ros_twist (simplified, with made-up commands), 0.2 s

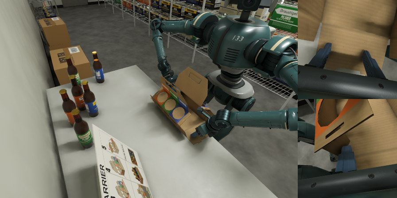R 277 -114 833, 0 77 -64, 100 0 -1, 0. L 352 172 817, 0 -43 -90, -100 0 0, 69. Base. Camera 855 501 1507, -39 -65 -65, -86 51 1

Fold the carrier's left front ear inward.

right_twist: {linear: {x: 0.022, y: -0.064, z: 0.000}, angular: {x: 0.00, y: 0.00, z: 0.00}}
right_gripper: {position: 0.000}
left_twist: {linear: {x: 0.000, y: 0.000, z: 0.000}, angular: {x: 0.00, y: 0.00, z: 0.00}}
left_gripper: {position: 0.069}
cmd_vel: {linear: {x: 0.000, y: 0.000}, angular: {z: 0.00}}
